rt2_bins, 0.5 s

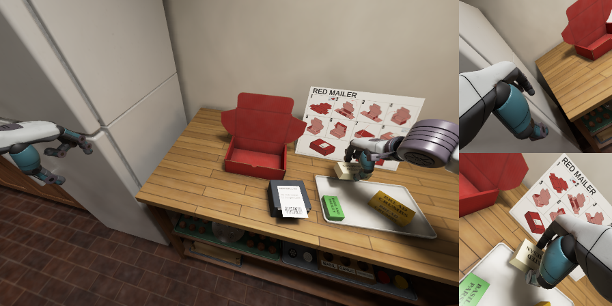R 590 -452 113, 0 -10 -100, 100 -4 1, 30, tips 22 24 153, 22 93 155, 9 55 80. L 518 401 248, 16 -7 -98, -92 34 -18, 49, tips 21 -11 153, 21 -105 155, 8 -54 93. Base. Head -2 44. Camera 194 -2 592, 71 -2 -70, -3 -100 0

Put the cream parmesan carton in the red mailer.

0 128 128 131 128 128 128 224 128 128 128 128 129 128 128 129 127 128 128 128 128 128 128 151 128 128 128 128 128 128 128 128 128 128 128 128 128 128
